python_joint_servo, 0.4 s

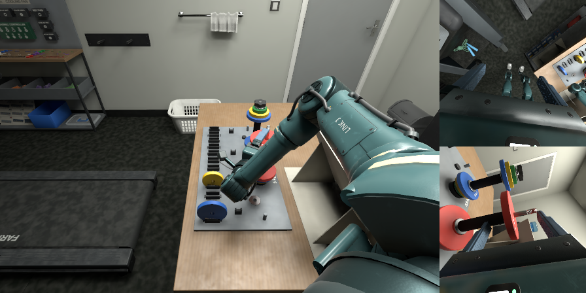R joints 86 44 -144 94 -163 109 60, 468 -499 211, 41 -91 1, 0 1 100, 98. L joints 126 23 -115 63 123 -97 34, 547 180 496, 0 0 -100, 0 -100 0, 110. Torso joints 498. Base. Head -36 39. Camera 99 -51 657, 63 -46 -63, -59 -81 0
right.servo_j([1.496, 0.776, -2.505, 1.645, -2.849, 1.895, 1.052])
right.gripper.move(0.098)
left.servo_j([2.193, 0.400, -2.012, 1.092, 2.148, -1.693, 0.599])
left.gripper.move(0.110)
torso.move(0.498)
base.move(0.000, 0.000, 0.000)
head.move(-0.633, 0.677)

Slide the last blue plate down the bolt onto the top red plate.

right.servo_j([1.494, 0.774, -2.503, 1.648, -2.849, 1.904, 1.056])
right.gripper.move(0.110)
